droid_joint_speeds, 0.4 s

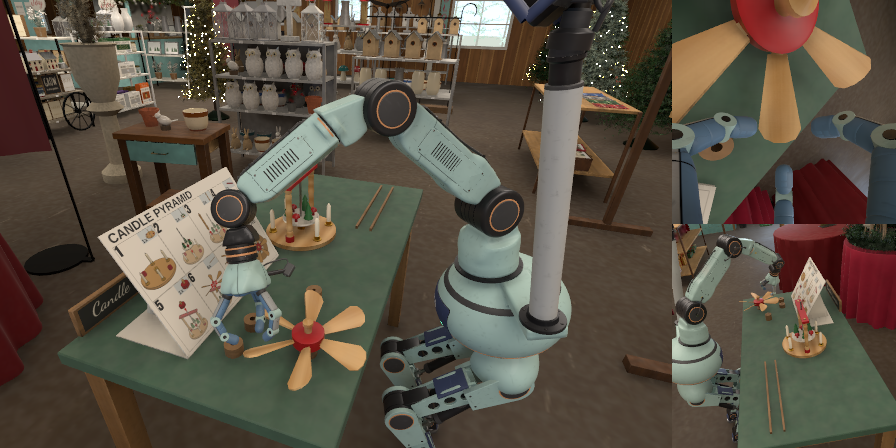R joints -21 33 83 27 58 -85, 469 306 85, -18 42 -89, 4 91 42, 56, tips 0 -36 137, 31 18 137, -31 18 137. Torso joints 139. Base. Camera 292 837 624, 4 -88 -47, -100 -6 2

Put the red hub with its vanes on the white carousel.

[0.02, -0.05, 0.01, 0.02, 0.03, 0.64, 0.60, 0.000, 0.000, 0.000, 0.000, 0.000, 0.000, 0.000, 0.000, 0.000, 0.000, 0.000, 0.000, 0.000]
